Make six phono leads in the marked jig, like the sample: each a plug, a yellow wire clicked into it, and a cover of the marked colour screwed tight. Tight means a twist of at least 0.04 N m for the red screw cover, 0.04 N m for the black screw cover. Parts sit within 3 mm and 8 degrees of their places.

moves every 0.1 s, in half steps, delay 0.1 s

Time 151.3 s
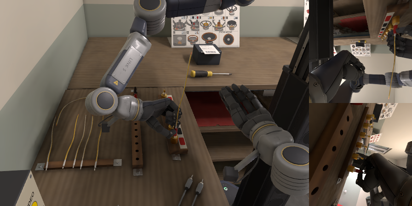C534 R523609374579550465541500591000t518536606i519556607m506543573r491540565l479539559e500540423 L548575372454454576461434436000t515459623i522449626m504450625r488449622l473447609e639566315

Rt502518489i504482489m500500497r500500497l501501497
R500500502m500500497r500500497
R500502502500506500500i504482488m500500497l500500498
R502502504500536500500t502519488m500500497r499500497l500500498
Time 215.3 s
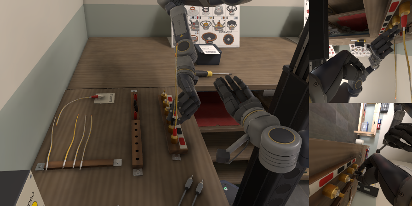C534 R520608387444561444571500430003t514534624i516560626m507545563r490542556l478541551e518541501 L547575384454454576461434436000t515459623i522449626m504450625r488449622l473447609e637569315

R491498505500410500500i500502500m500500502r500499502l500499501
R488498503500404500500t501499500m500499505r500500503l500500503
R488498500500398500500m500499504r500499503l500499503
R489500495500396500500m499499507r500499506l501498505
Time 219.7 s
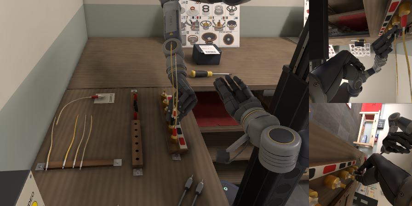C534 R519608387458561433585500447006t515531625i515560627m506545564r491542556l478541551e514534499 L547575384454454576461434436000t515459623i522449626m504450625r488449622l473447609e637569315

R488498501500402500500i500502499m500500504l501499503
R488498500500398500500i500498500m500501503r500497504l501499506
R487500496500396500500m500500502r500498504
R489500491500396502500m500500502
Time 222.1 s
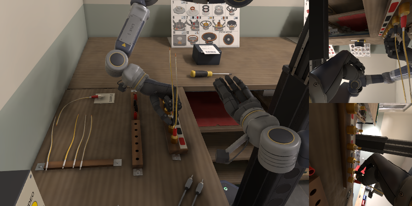C534 R519608387529561427593501538000t514535624i516557625m507543572r490540564l479539557e497528469 L547575384454454576461434436000t515459623i522449626m504450625r488449622l473447609e637569315

R516498502500602498500t502509498i501492498m500500497l500500498
R516500500500598500500m500500497r500500497l500500498
R514500496498592500500
R513498492498588500500m500500497r500501497l500501498
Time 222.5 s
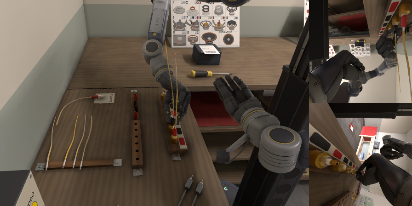C534 R519608387471562427593500463000t514536624i516557626m507543568r490540560l479540554e510531495 L547575384454454576461434436000t515459623i522449626m504450625r488449622l473447609e637569315

R511498493500588500500
R509498495500572500500m500500497r500501498l500501498
R506498497500538500500
hold
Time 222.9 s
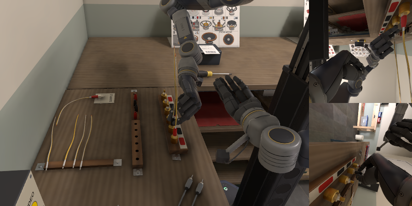C534 R520608387434561457554499416000t515536624i516558626m507544565r490541558l478541552e525552503 L547575384454454576461434436000t515459623i522449626m504450625r488449622l473447609e637569315

Rm500501498r499501499l500501499
hold
hold
hold
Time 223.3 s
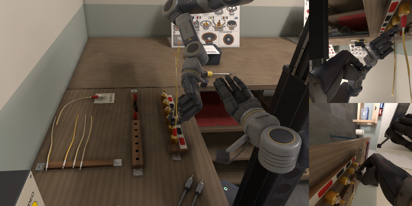C534 R520608386432561460550499413000t515536624i516558626m507545563r490542556l478542551e526555502 L547575384454454576461434436000t515459623i522449626m504450625r488449622l473447609e637569315

R500498502
hold
hold
Rt501507498i501493497r500501499
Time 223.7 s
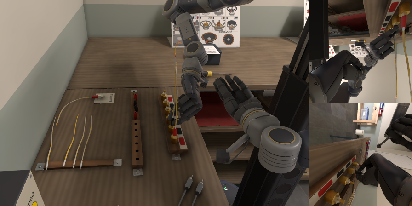C534 R520608387432561460550499414000t515536624i516558626m507545562r490542556l478542551e526555502 L547575384454454576461434436000t515459623i522449626m504450625r488449622l473447609e637569315

R500496502500496500500t501503499i501497499r500501500
R499496504500466500500t500499500i500501500r500499500
R495498507500432502500t500498500i500502500r500499500
R491498509500416500500t500497500i499503500
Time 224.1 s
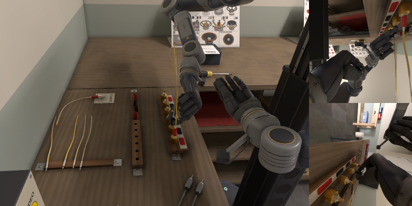C534 R520607387436561453559499419002t515535624i516559626m507545562r490542556l478542551e522548503 L547575384454454576461434436000t515459623i522449626m504450625r488449622l473447609e637569315

R491498507500412500500t500496500i499504500
R491498505500408500500
R490498503500402500500m500500502r500500502l500499501
R488500500500398500500m500499505r500501504l500498504
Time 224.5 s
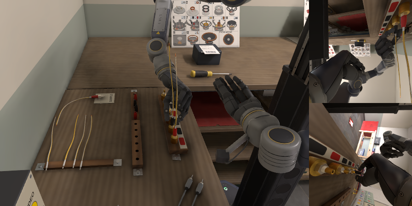C534 R519607387478561424596500473008t515531624i515563626m507545562r490541556l478542551e509529493 L547575384454454576461434436000t515459623i522449626m504450625r488449622l473447609e637569315

R487500496500398500500m499499508r500499504l501497504
R489500493500398500500m499500505r500499503l501499505
R493502491502398502500m500500503r500498504
R495502489502398502500m500500502r500498503l501500503e484510325
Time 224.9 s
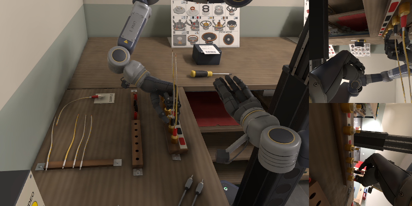C534 R518607387538561430588500548008t515531624i515564626m506543569r490541561l478539555e496529466 L547575384454454576461434436000t515459623i522449626m504450625r488449622l473447609e637569315

R497500488500396500500m500500502r500499503l500500502e506506326
R499500490500412500500m500500502r500500502l500500502e519512361
R503502494500454500500m500500502e515510430
R504502501500486500500m500500502r500501501
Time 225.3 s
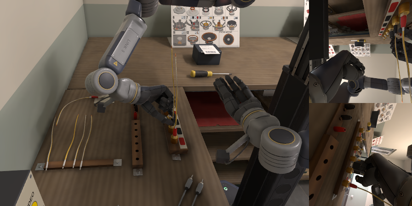C534 R517607386574561473533501594008t515531624i515564626m506543571r490539564l478539559e496531432 L547575383454453576461434436000t515459623i522449626m504450625r488449622l473447609e637569315

Rm500500502r500501501
hold
hold
hold
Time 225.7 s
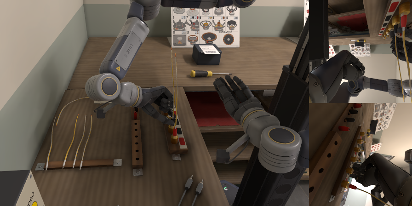C534 R518607387576561478528501596008t515531624i515564626m507543574r490540566l478539559e497531429 L547575384454454576461434436000t515459623i522449626m504450625r488449622l473447609e637569315

R504502500
hold
hold
hold
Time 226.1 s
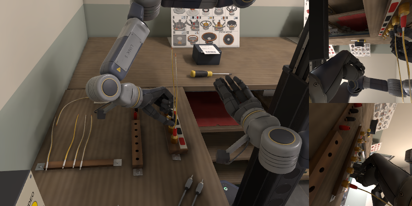C534 R518607386576561478528500596008t515531624i515564626m507543574r490540566l478539559e497532429 L547575383454454576461434436000t515459623i522449626m504450625r488449622l473447609e637569315

R500500504500500502500t500505500i501493500
hold
Rt500505500i501493500
R502500502500508500500t500505500i501493500
R505502507500544500500t501504499i501495498
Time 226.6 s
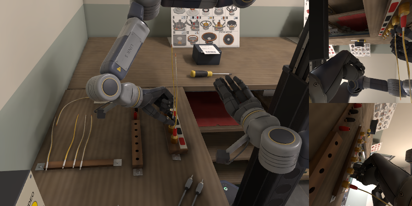C534 R518607386576562478528500596002t515534625i516558626m507543574r490540566l478539559e497531429 L547575384454454576461434436000t515459623i522449626m504450625r488449622l473447609e637569315

R508502513500582500500t501508497i501491496m500500497r500500497l501500498
R510502515498600500500t502508497i502490496e492490658
R512500513498602500500m500500497r500500497l501500497e513486666
R513500510500604500500i501492497m500500497r500500497e530488659
